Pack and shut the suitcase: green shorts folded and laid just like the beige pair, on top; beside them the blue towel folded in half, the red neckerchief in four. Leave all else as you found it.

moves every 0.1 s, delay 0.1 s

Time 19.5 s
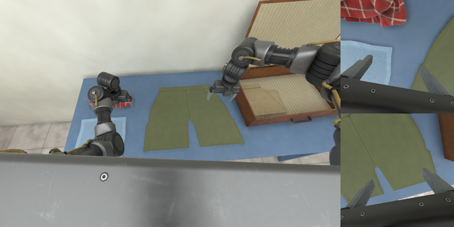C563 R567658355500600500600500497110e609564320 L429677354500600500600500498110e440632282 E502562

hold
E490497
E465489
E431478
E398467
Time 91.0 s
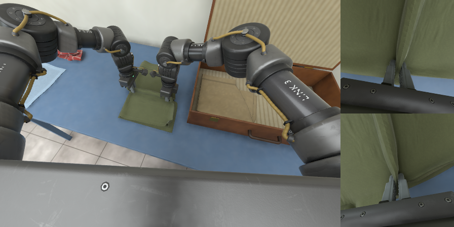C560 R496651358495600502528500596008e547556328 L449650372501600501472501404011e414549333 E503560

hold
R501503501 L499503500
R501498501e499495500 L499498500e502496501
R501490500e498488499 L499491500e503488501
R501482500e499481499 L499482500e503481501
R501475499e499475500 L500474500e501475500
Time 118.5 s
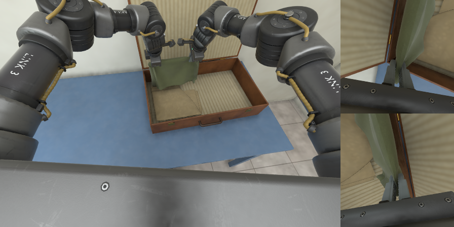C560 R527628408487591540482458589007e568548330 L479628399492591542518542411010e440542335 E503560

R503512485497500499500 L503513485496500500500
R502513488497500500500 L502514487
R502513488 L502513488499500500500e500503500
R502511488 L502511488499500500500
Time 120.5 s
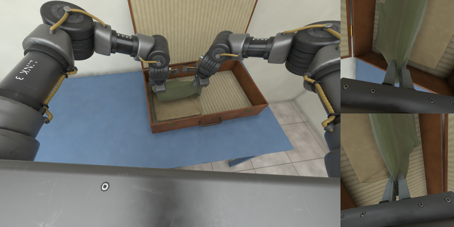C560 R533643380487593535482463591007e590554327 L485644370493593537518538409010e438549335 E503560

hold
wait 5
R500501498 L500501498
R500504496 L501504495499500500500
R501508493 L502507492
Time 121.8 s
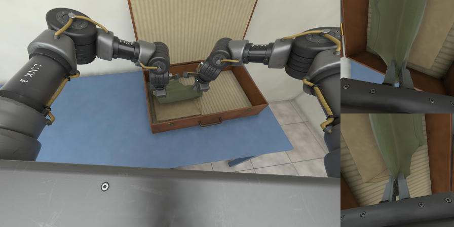C560 R534648375487593534482464591007e591556326 L486648366493593536518536409010e438552335 E503560

R502515487 L502514487e505509499
R502516487498500500500e501507499 L502515488498500499500e503508499
R502516488498500500500 L502515488498501499500
R501515489498500500500 L502515488498501500500
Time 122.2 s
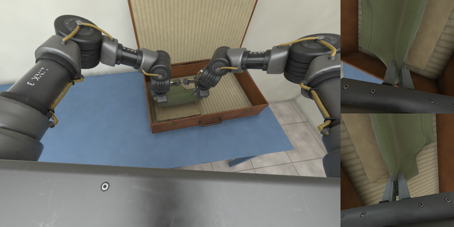C560 R534655370488594532482466592007e592561325 L487655361494594533518533408010e440557334 E503560

R502516488498500499500 L502517487498500500500
R502516488497500499500 L502516489498500499500
R502516488 L502516489497500499500
R502516489497500500500 L502516489497500500500
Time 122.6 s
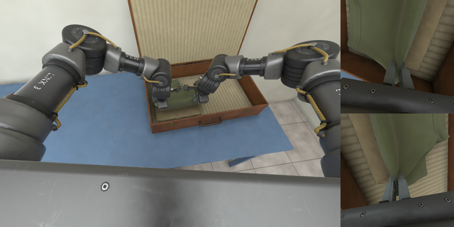C560 R535662365489595529482470593007e592565325 L488662356495595530518530407010e440562334 E503560

R502516489497500500500 L502517489497500500500
R502515491497500500500 L502515490498500499500
R502513492498500499500 L501513492498500499500
R501510494498500499500 L501510494498500500500
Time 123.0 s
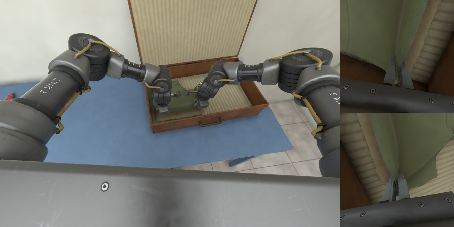C560 R536668362490596526482473594007e592568324 L489668352495596527519527406010e441566333 E503560

R500507496 L501507496498500500500
hold
hold
hold
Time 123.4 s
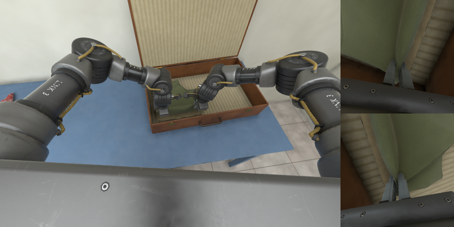C560 R536670361490596524481474595007e591570324 L489670351495597525519525405010e442569332 E503560

hold
R498500497 L497500497
R496500494500500501500 L495501494
R497500492 L496501493
R499500494 L499501493
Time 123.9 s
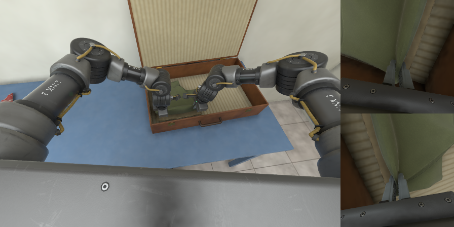C560 R535670359490596525481474595007e592571323 L488671349495597525519526405010e440569332 E503560

R500501496
R501501497500500500513 L500500497501500500510
L500500498
R500500498499500500535 L500500497500500500529
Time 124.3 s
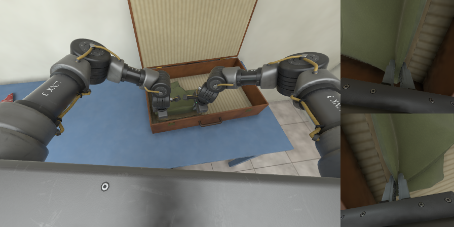C560 R536671358489596525481474595011e592571323 L488671348495596526519526405019e440569332 E503560

R500500497
R500499497500500500518 L501499498500500500516
hold
R500498500 L500498499
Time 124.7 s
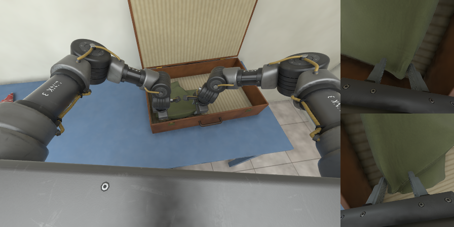C560 R536671357489596524481474595050e593571323 L488671347495597526519526405050e441569332 E503560

R500494499 L500494499e500492502
R500489498e502489502 L500489498
R501482497 L500482497
R501475498 L500475497
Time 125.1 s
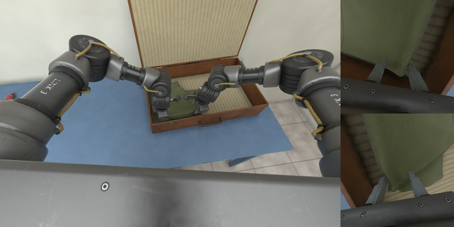C560 R536667356489596524481474595050e594567324 L488667347495596526519526405050e441566333 E503560

R501466498499500500500 L500466498499500500500
R500460500498500499500 L500460500498500500500
R499457501497500499500 L500457501497500500500
R499459501497500499500 L499460502497500500500e497462503
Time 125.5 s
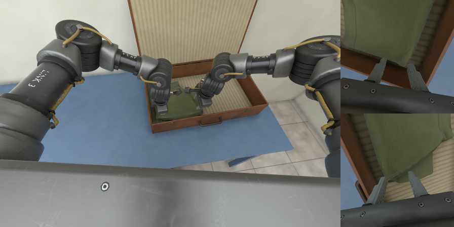C560 R536654356490597523481476595050e595560324 L488654346495597524519525405050e439558334 E503560

R500464502497500500500e499472502 L499465502497500499500e499459501
R500473502 L500473502
R500485502 L500484501498500500500
R500495501499500499500
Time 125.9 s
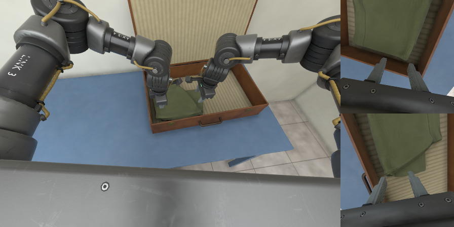C560 R536640357490597520481479596050e596549325 L488640347496598521519521404050e438543335 E503560

hold
hold
hold
B500500503
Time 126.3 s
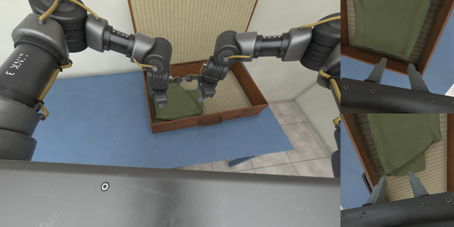C560 R536640357491598519481480596050e595548325 L488640347496598520519521404050e438543335 E503560

B500500508
B500500515
B500500522
R498500500 B500500529
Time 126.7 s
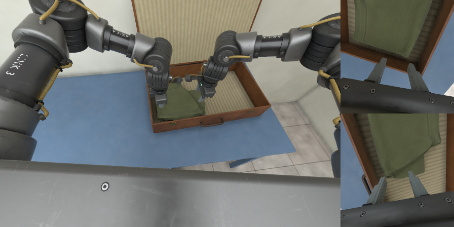C560 R536640357491598519481480596050e595548325 L488640347496598520519521404050e437543335 E503560

B500500535
B500500540
R499499500 B500500546
L499500500 B500500552
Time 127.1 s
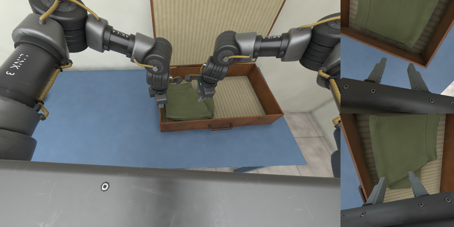C560 R536640357491598519481480596050e595548326 L488640347496598520519521404050e437543335 E503560

B500500556
R499500500 B500500561
L499499499 B500500566
B500500571
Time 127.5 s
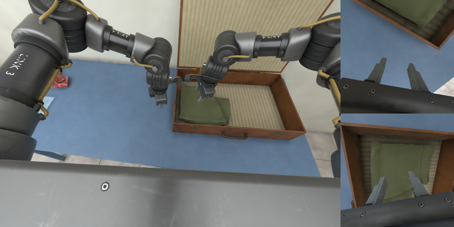C560 R535640357491598519481480596050e597548323 L488640347496598520519521404050e440543336 E503560

B500500574
R499500500 B500500578
B500500581
L499500500 B500500583
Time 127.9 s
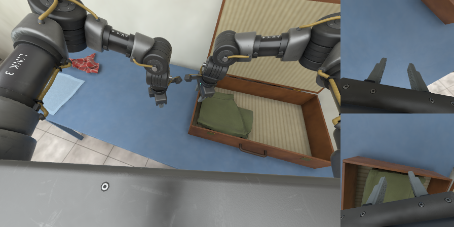C560 R535640357491598519481480596050e594548325 L488640347496598520519521404050e437543335 E503560

B500500587
B500500587
R500499499 B500500590
B500500590
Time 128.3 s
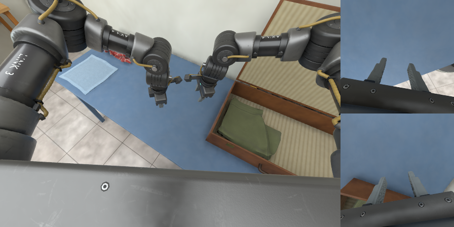C560 R535640357491598519481480596050e594548325 L488640347496598520519521404050e437543335 E503560

B500500591
B500500591
B500500589
B500500588
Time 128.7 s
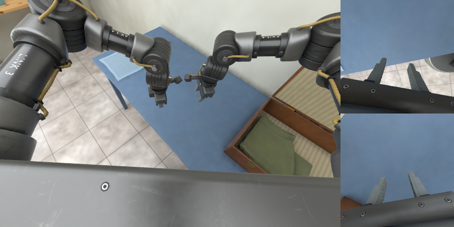C560 R535640357491598519481480596050e598548323 L488640347496598520519521404050e441543336 E503560

B500500589
B500500585
B500500583
B500500581
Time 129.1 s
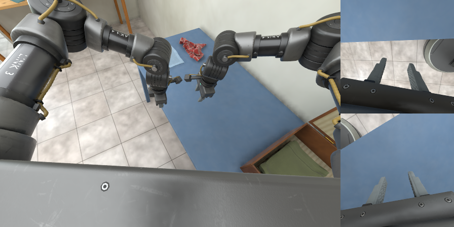C560 R535640357491598519481480596050e595548325 L488640347496598520519521404050e437543335 E503560

B500500577
B500500574
B500500570
B500500565
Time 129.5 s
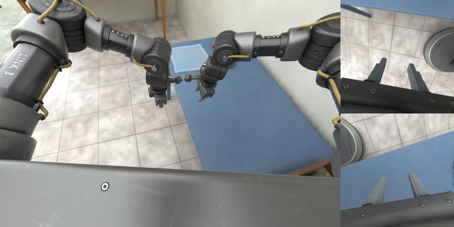C560 R535640357491598519481480596050e597548323 L488640347496598520519521404050e440543336 E503560

B500500561
B500500555
B500500550
R501500499 L501500500 B500500544
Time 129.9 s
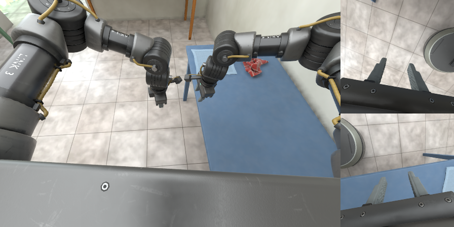C560 R535640357491598519481480596050e596548324 L488640347496598520519521404050e439543336 E503560

B500500540
L501500499 B500500533
R501500500 B500500527
B500500520
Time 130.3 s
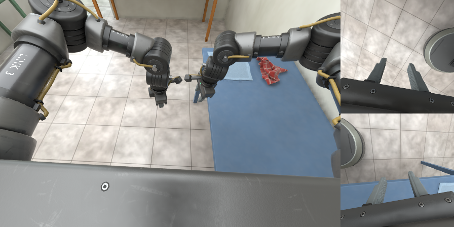C560 R536640357491598519481480596050e596548325 L488640347496598520519521404050e439543335 E503560

L501499500 B500500514
R501499499 L502500500 B500500507
B501500503
R501500500 L501500500 B504500500
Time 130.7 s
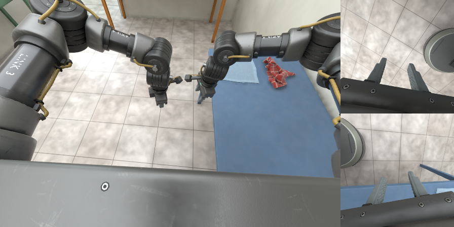C560 R536640357491598519481480596050e595548326 L488640347496598520519521404050e438543335 E503560

B509500500
B515500500
B521500500
B526500500
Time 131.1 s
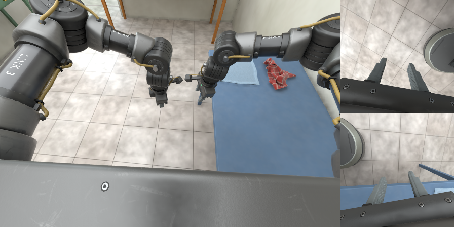C560 R536640357491598519481479596050e595548326 L488640348496598521519521404050e438543335 E503560

B530500500
B535500500
B540500501
B545500501
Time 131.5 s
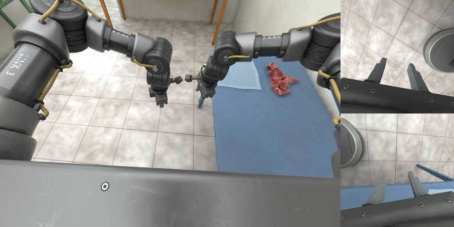C560 R536639357491598519481479596050e595548326 L488639348496598521519521404050e438543336 E503560

B548500501
B552500501
B556500501
B561500501
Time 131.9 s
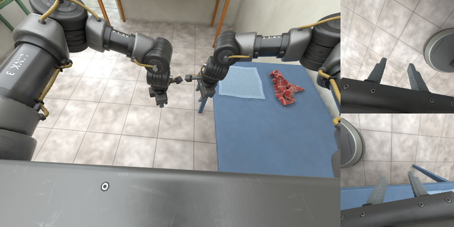C560 R536640357491598519481479596050e595548323 L488640347496598520519521404050e438543332 E503560

B563500502
B566500502
B568500502
B571500501
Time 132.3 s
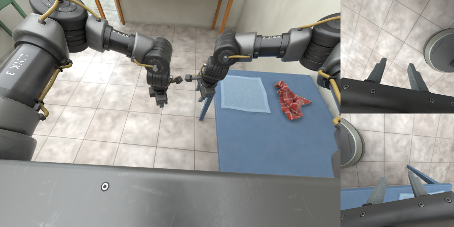C560 R536640357491598519481480596050e595548325 L488640347496598520519521404050e438543335 E503560

B573500502
B574500502
B574500502
B575500501
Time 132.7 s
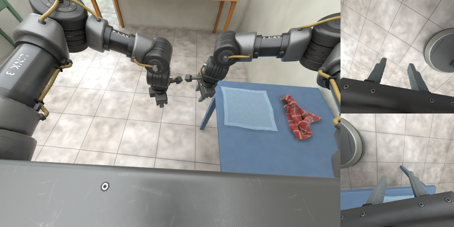C560 R536640357491598519481480596050e595548321 L488640347496598520519521404050e438543331 E503560

B576500501
B577500502
L500500500 B577500502
B576500502
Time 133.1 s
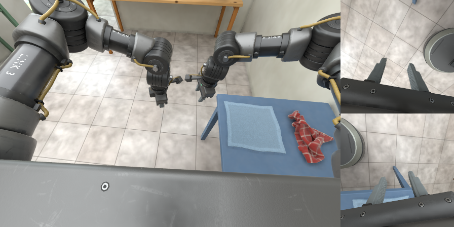C560 R536640357491598519481480596050e595548326 L488640347496598520519521404050e438543335 E503560

B575500502
B572500502
B572500501
B569500501
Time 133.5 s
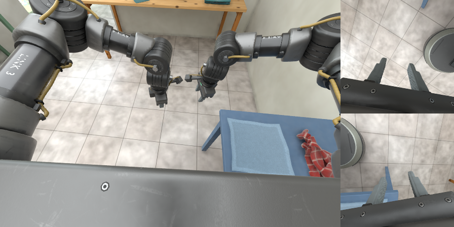C560 R536640357491598519481480596050e595548326 L488640347496598520519521404050e438543335 E503560

B566500501
B563500502
B562500502
B557500501
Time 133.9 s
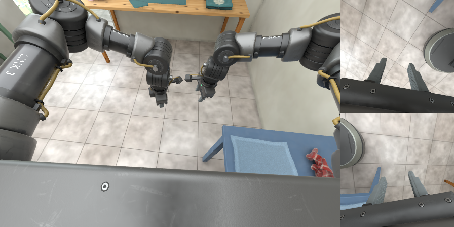C560 R536640357491598519481480596050e595548325 L488640347496598520519521404050e438543335 E503560

B553500501
B550500501
B546500501
B542500501
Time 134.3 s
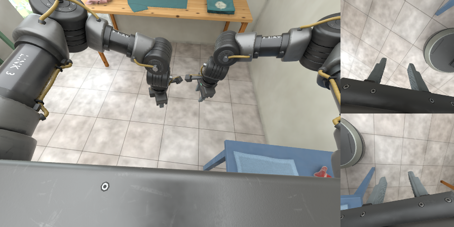C560 R536640357491598519481480596050e595548323 L488640347496598520519521404050e438543332 E503560

B536500501
B532500501
B527500500
B522500500
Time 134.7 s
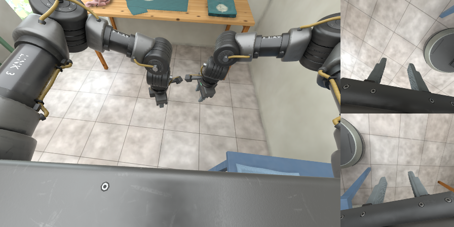C560 R536640357491598519481480596050e595548325 L488640347496598520519521404050e438543334 E503560

R500499499 B516500500
B511500500
B506500500
B502500498
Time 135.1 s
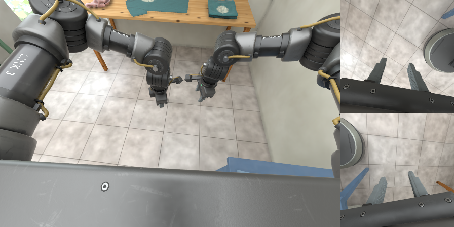C560 R536640356491598519481480596050e595548325 L488640347496598520519521404050e438543334 E503560

B500500493
B500500485
B500500477
B500500469
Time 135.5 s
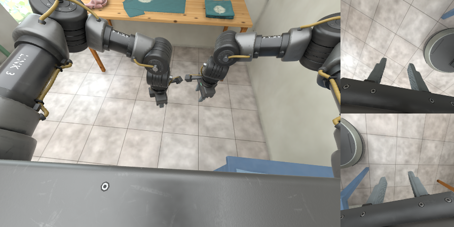C560 R536640357491598519481480596050e595548326 L488640347496598520519521404050e438543335 E503560

R502500500 L502500500 B500500462
B500500455
B500500448
R501500499 B500500441
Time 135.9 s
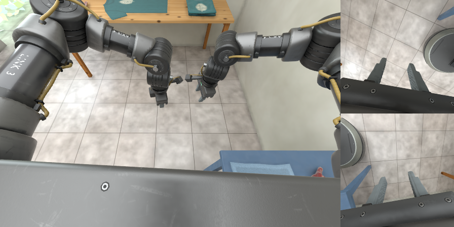C560 R536640357491598519481480596050e595548325 L488640347496598520519521404050e438543335 E503560

L501500500 B500500436
B500500431
B500500427
B500500423
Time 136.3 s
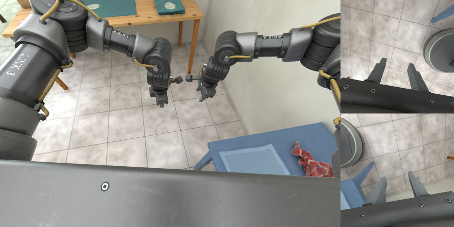C560 R536640356491598519481480596050e595548325 L488640347496598520519521404050e438543335 E503560

B500500419
B500500416
B500500412
B500500413
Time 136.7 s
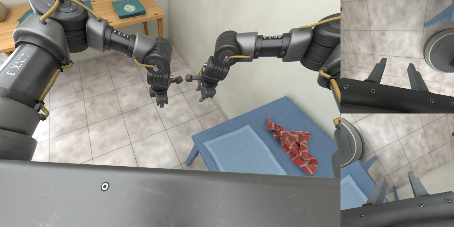C560 R536640356491598519481480596050e596548325 L489640347496598520519521404050e438543335 E503560

R501499499 L501499499 B500500411
B499500412
B499500411
B500500414
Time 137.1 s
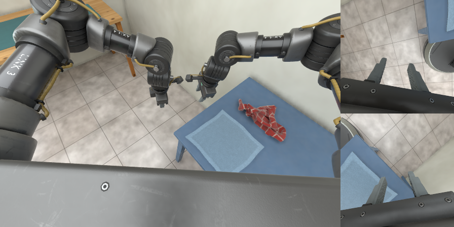C560 R536640356491598519481480596050e592548328 L489640347496598520519521404050e435543333 E503560

B500500415
B500500419
R499500500 B500500421
B500500425
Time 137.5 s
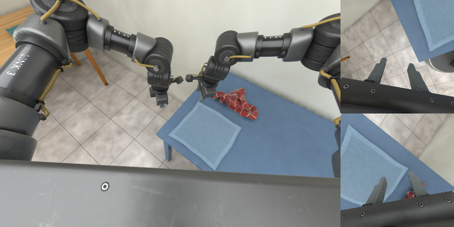C560 R536640356491598519481480596050e596548325 L489640347496598520519521404050e438543335 E503560

B500500431
L499500500 B500500436
R499500500 B500500442
B500500449
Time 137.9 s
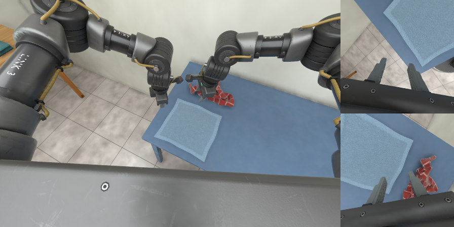C560 R536640357491598519481480596050e595548325 L488640347496598520519521404050e438543335 E503560

B500500455
B500500462
R499500500 L499500499 B500500470
B500500477
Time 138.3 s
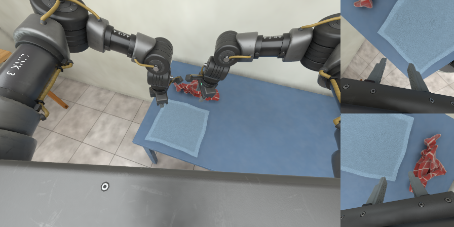C560 R536640357491598519481480596050e594548326 L488640347496598520519521404050e437543334 E503560

L498500500 B500500485
R498499500 B500500493
hold
hold
